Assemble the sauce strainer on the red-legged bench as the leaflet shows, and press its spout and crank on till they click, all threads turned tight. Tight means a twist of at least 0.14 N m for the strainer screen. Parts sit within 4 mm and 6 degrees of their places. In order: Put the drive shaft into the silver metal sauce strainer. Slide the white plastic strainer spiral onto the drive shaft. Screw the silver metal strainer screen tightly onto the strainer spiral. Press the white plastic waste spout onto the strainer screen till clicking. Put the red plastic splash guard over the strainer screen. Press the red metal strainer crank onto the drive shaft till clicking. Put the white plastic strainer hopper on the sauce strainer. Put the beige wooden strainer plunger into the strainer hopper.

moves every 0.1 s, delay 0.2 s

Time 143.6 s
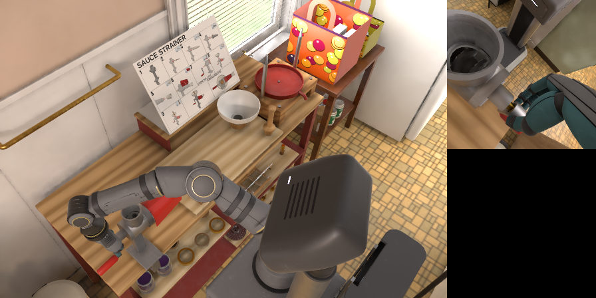C551 R420760375470589535569545444018t514524604i517554605m503554605e490693385

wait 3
R500500500
R500499499
hold
R499499499
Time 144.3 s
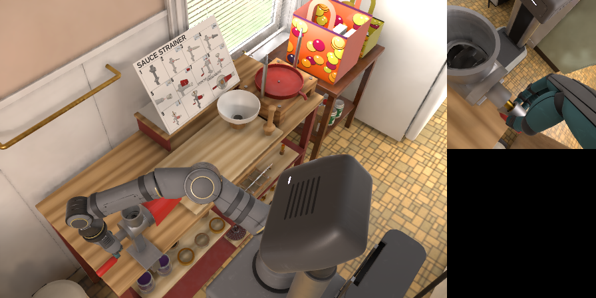C551 R420760374470589535569545444018t513524604i518554605m503555605e489693384

R499499499
hold
hold
R500499500
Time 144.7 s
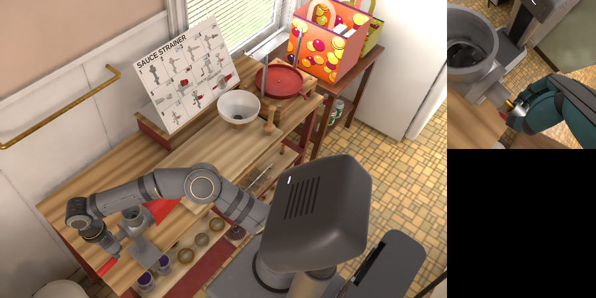C551 R420760374470589535569545444018t513524604i518554605m503555605e489693384

hold
hold
hold
R501499501499500501500
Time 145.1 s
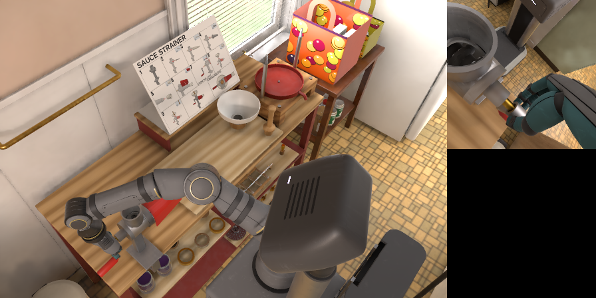C551 R419760374470589535569545444018t513524604i518554605m503555605e489694384

R501499501498500502500
R501499501496500504500
R501498501494500505500
R501498501492500506500
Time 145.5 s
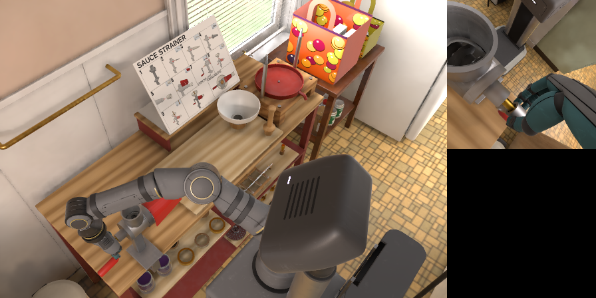C551 R419760374469589534569546443018t513524604i518554605m503555605e489693384

R502498502492500507500
R502498502493500506500
R502498502494500505500
hold
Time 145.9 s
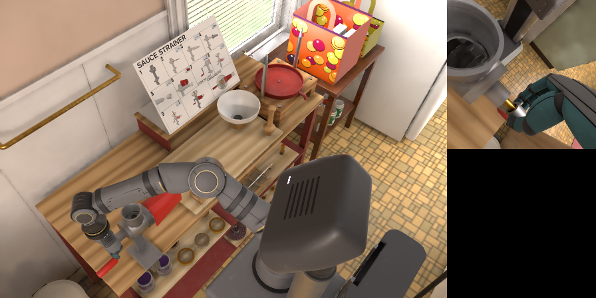C551 R419760374464589528566545440018t512524604i518554605m503555605e492692387

R501499501
R501499501499500501500
hold
hold
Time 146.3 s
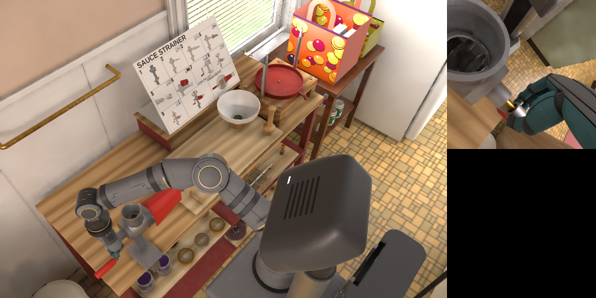C551 R419760374461589524565545438018t512524604i518554605m503555605e494691390

hold
Rt502521492i499486494m501492497
Rt503525490i499483493m501491496
R501499500499500501500
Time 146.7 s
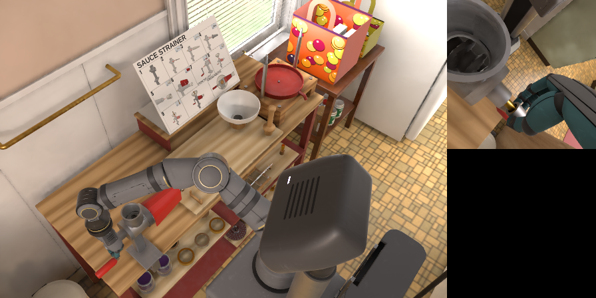C551 R419760374461589524564545438018t512524604i518554605m503555605e494690390

R501499500498500502500t503525490m500490496
R501498501496500503500
R501498501495500504500
R501498501495500504500
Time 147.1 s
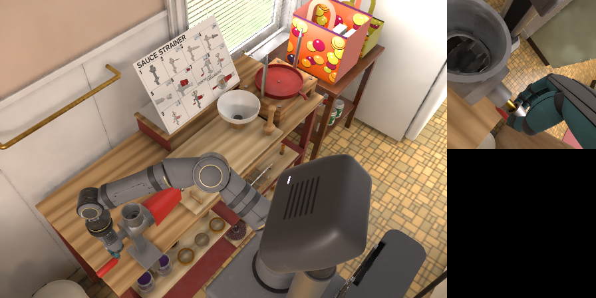C551 R419760374460589523564545438017t512524604i518553605m504555605e495690390

R501498501496500504500
R501498501497500503500
hold
hold
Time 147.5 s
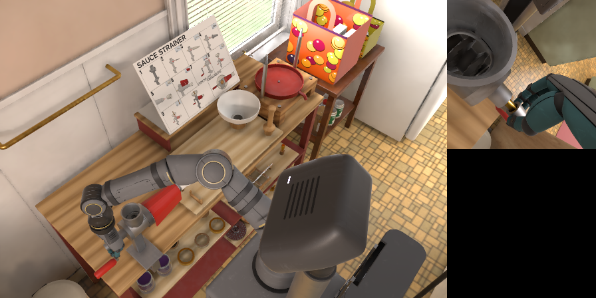C551 R419760374456588519562545436017t513524604i518553605m503555605e496690392

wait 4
R501498500
hold
hold
R502498500499499501500
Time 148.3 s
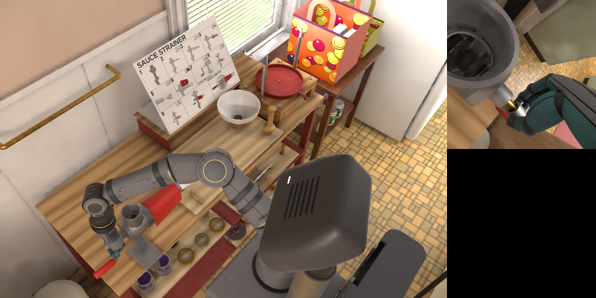C551 R419760374456588518562545435017t513524604i518553605m503555605e497690393

R502498500498497502500
R502498500496496503500
R502498501496496504500
hold
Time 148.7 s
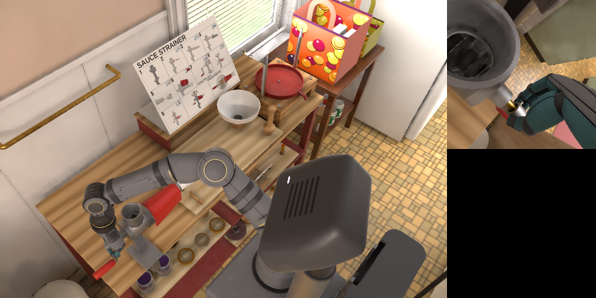C551 R419760374455587517562545436017t513524604i518553605m503555605e498689393

hold
hold
R502498501
hold
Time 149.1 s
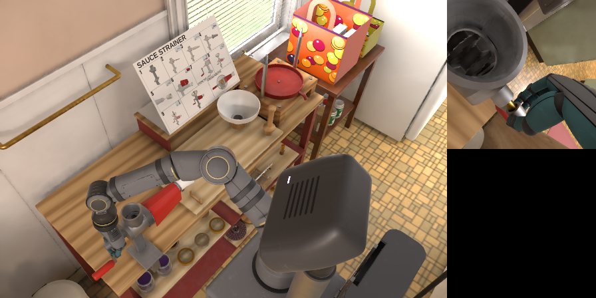C551 R419760374452587513563545436017t513524604i518553605m503555605e499689395

R503498502
R504498503
R504498504
R504498503
R504498503
hold
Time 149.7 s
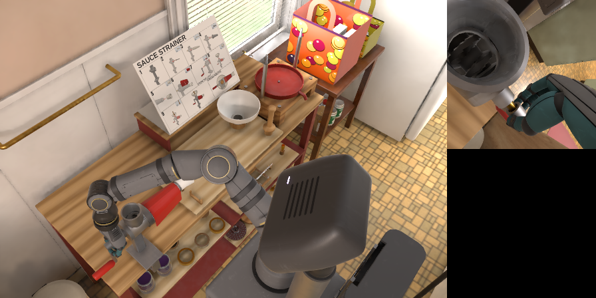C551 R420760374451586513563545436017t513524604i518553605m503555605e500689395

hold
hold
hold
R501499501
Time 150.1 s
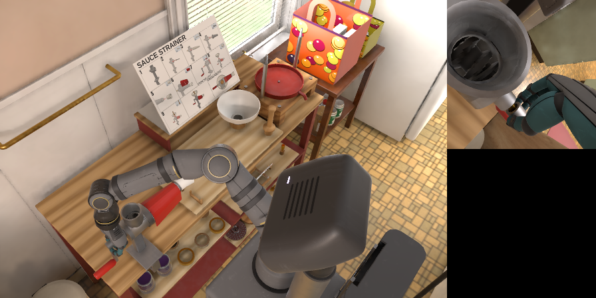C551 R421760375451586513563545436017t513524604i518553605m503555605e500689396

hold
hold
hold
hold
R501499501
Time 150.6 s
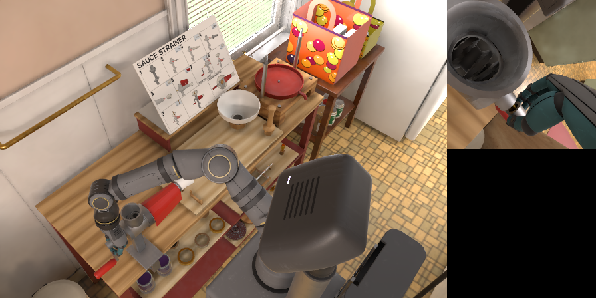C551 R421760375451587513563545436017t513524604i518553605m503555605e500689396

R502499502
Rt504525490
hold
hold
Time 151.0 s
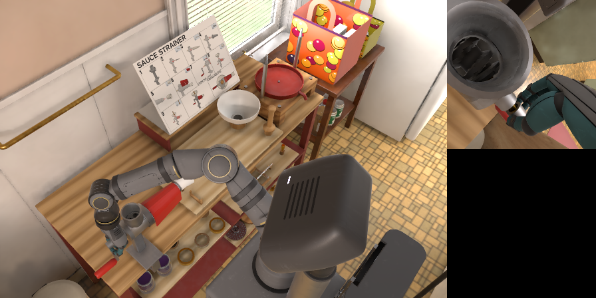C551 R421760375451587513563545436017t513524604i518553605m503555605e500689396

hold
hold
R501498501
R503498503
R505498504
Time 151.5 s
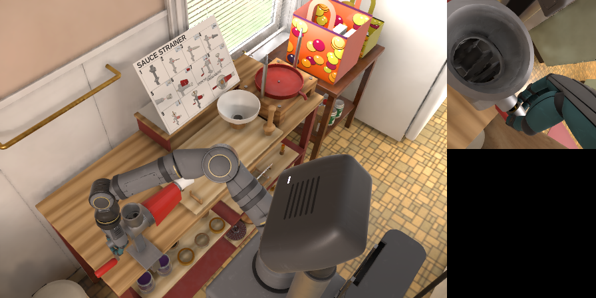C551 R421760375451586513563545436017t514524604i518553605m503554605e500689396

hold
R504499503
hold
hold
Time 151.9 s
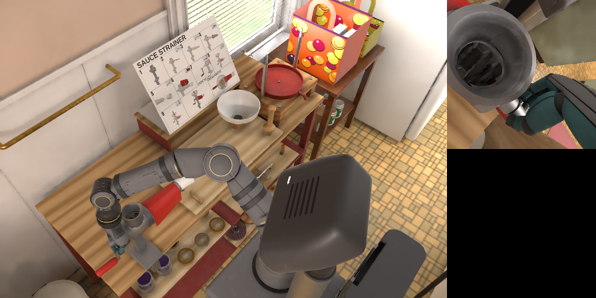C551 R422760376451586513563545436017t514524604i518553605m503554605e501688396

R501498501
hold
hold
R501498500501500498500
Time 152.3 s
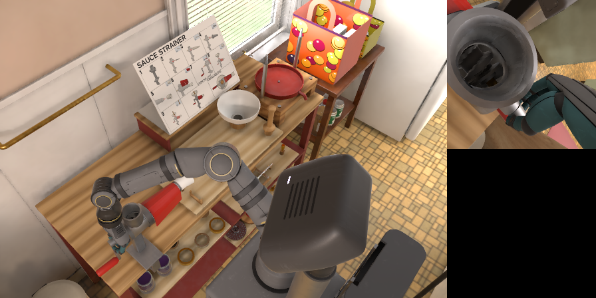C551 R422760376451586513563545436017t514524604i518553605m503554605e501688397

R500498500503500497500
R500498499506500495500
R500498499508500493500t501525489m501491497
R499498498510500491500
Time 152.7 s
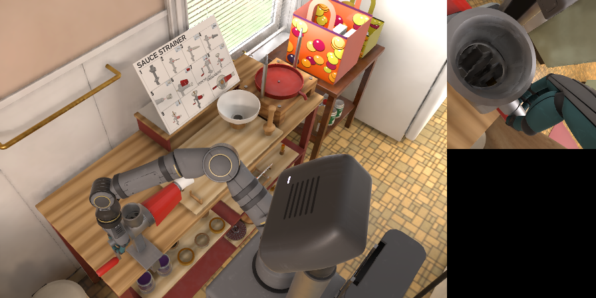C551 R422760376453587514564544437017t514524604i518553605m503554605e501688396

R499499498510500491500
R499499498509500492500
R500498499508500493500
hold
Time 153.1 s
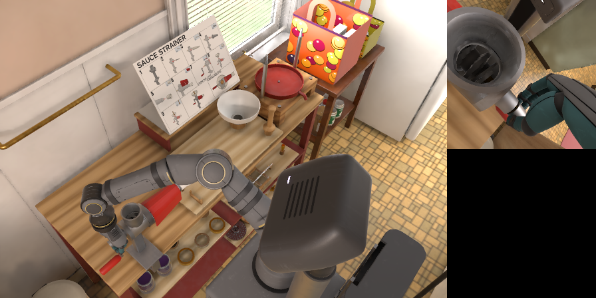C551 R422760376460589522567544441017t513524604i518553605m504554605e497689392

hold
R501498500
hold
hold
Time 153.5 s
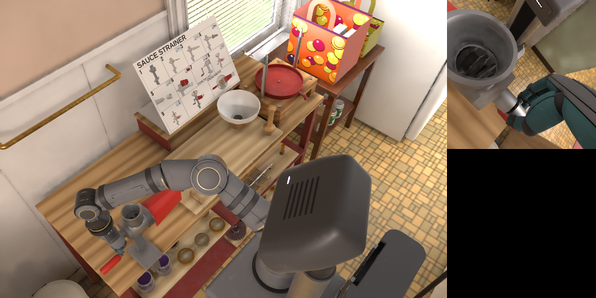C551 R421760376465590527570544443017t514524604i518554605m504554605e493691389

Rt501519493i499486495m500493497
Rt500507499i500495499m500498500
Rt500499500i500501500m500501500
Rt500499500i500501500
Rt500499500i500502500m500502500
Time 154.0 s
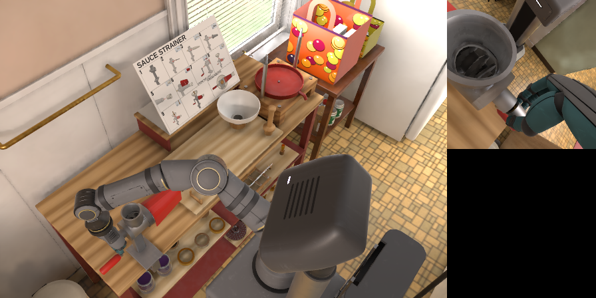C551 R422760376465590527570544444019t514523604i518554606m504555606e493691389

Rt500498500i500502500m500502500
Rt500495500i500505500m500506500
Rt500491500i500509500m500509500
Rm500508499
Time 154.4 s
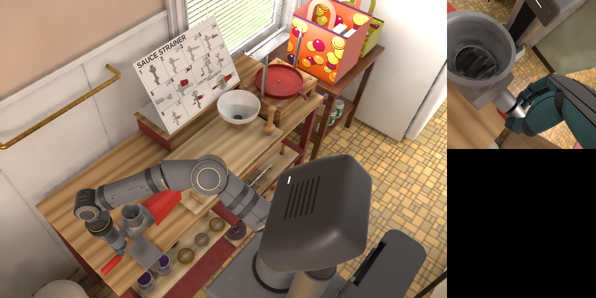C551 R422760376465590527570544444024t513521604i518557606m504557606e493691389

Rt499495500m499504499
hold
hold
hold
hold
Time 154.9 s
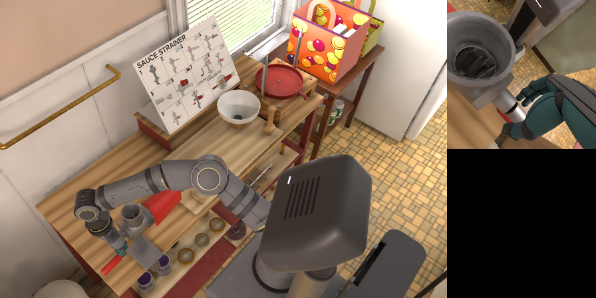C551 R422760376465590527570544444040t513513604i518566606m503565605e493691389

hold
hold
R500500501
R500501501
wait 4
R504487496t500495500i500505499m500506500
R508473492500502500500t500489500i500511499m500511500
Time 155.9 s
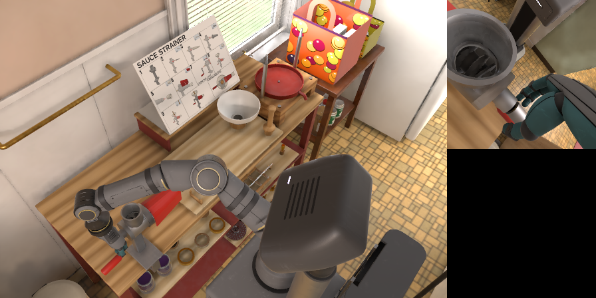C551 R421760376465590527570544444040t513513604i518566606m503565605e493691389

R511453493501510498500t500484500i500516500m500516500
R513438498502519496500t500482499i500515500m500518500
R513430505502529494500t500486499i500511500m500514500
R513427512503535493500i500507499
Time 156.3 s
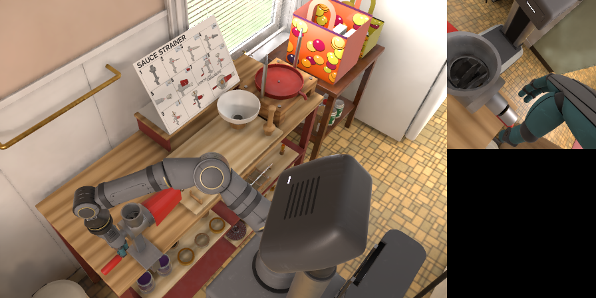C551 R423752374467590529568544441065t512501605i518579605m503578605e495688388

R513433516503539492500i500504499
R513442520503540491500
R514454522503541491500
R514465524503542491500
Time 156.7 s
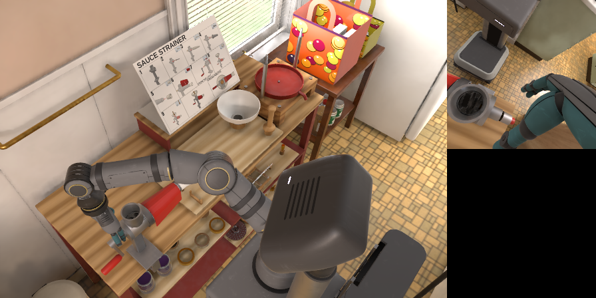C551 R428732378485590540547542422081t512490603i518589604m503589605e498682384

R515475525503542491500
R515482526503542491500
R515489527504541491500
R515493528504541491500
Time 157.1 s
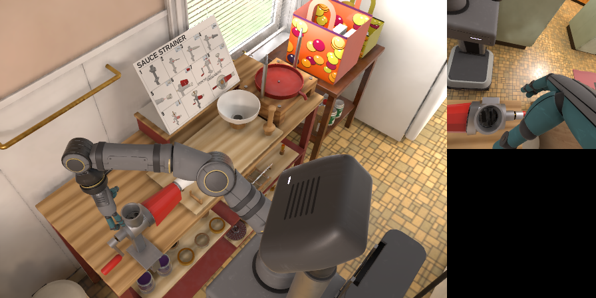C551 R432721384511589544515542410081t512490603i518588605m503589605e497682383

R516497529504541491500
R516500529503542491500
R516503529503542491500
R517505530502542491500
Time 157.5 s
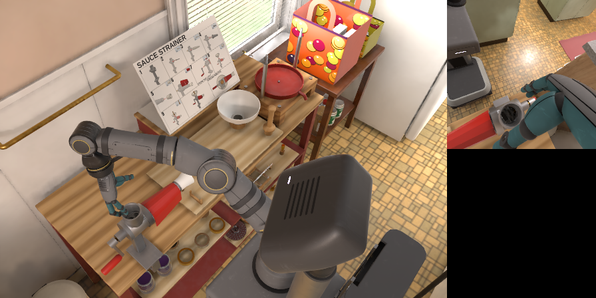C551 R438719392536586537481546413081t512490603i518588605m503589605e498682385

R517507530502541492500e514499517
R518507530501541492500
R518507531500541492500
R519507531499542493500
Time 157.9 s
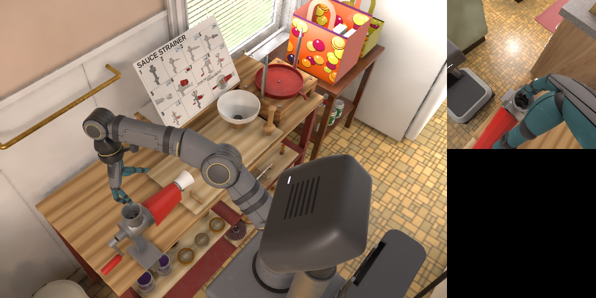C551 R443720400556581519451551429081t512490603i518588605m503589605e501682389

R519507532498542493500
R520506532497542494500
R520506532496542494500
R521507532496541495500
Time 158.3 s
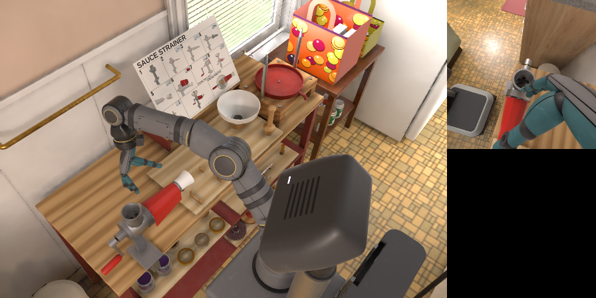C551 R448723408564576492430555455081t512490603i518588605m503589605e506681394

R521507532495541496500
R522507531494541497500
R522507531493542497500
R523507531492542498500
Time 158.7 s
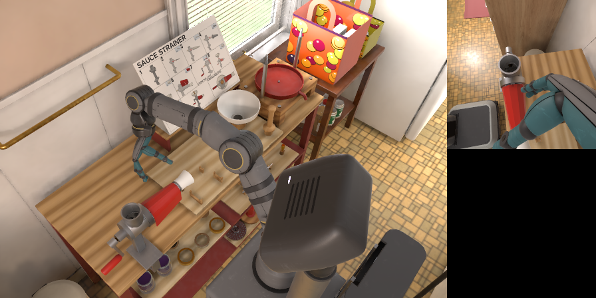C551 R454724416559572462420557484081t512490603i518588605m503589605e513680398

R523507531491542498500
R523508530491542499500
R523509529491541500500
R523511529491541500500
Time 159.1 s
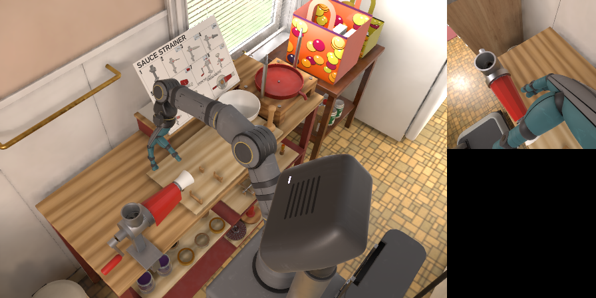C551 R460726424538566436421559514081t512490603i518588605m503589605e520677400

R524513528491541501500
R524516528491542501500
R523520527491542501500
R523525526491542500500
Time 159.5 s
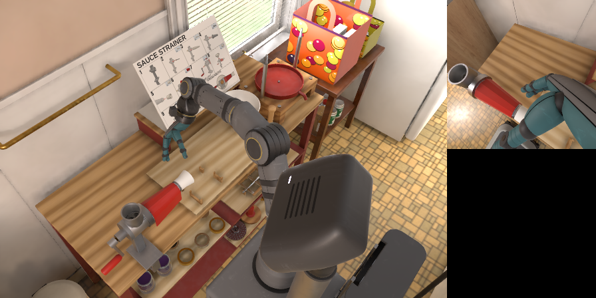C551 R466730432507560420432562540081t512490603i518588605m503589605e528674399

R522532524491541500500
R522539523491541500500
R521551521491541500500
R520562520491541500500
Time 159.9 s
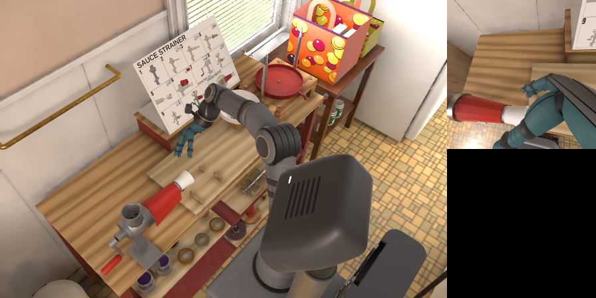C551 R471737440472552419453566558081t512490603i518588605m503589605e534672398

R518571518491541500500
R517575516491539500500e513514519
R511566508493533500500
R505552501495526499500
